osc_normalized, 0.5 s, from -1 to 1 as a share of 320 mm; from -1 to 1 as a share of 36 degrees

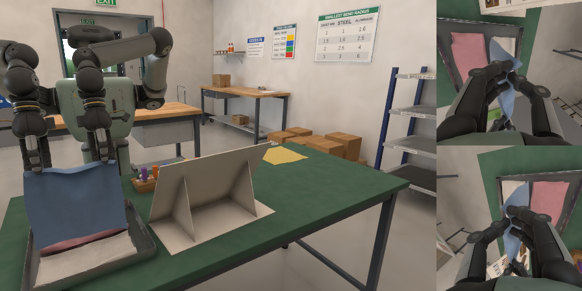R 612 -157 270, 37 6 -93, -92 -13 -38, 0, tips 0 -7 143, 23 5 145, 0 11 146, -23 6 145. L 591 6 268, 37 5 -93, 92 11 38, 0, tips 0 6 143, 23 -3 145, 0 -11 147, -23 -4 144. Base. Camera 1400 30 537, -88 37 -30, 38 92 0

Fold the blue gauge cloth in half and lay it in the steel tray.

[0.006, 0.000, -0.066, 0.004, -0.017, 0.003, 1.00, 0.000, 0.000, 0.000, 0.000, 0.000, 0.000, 0.000, 0.000, 0.000, 0.000, 0.000, 0.000, 0.007, 0.001, -0.067, 0.001, 0.001, 0.007, 0.99, 0.000, 0.000, 0.000, 0.000, 0.000, 0.000, 0.000, 0.000, 0.000, 0.000, 0.000, 0.000, 0.000, 0.000, 0.000]
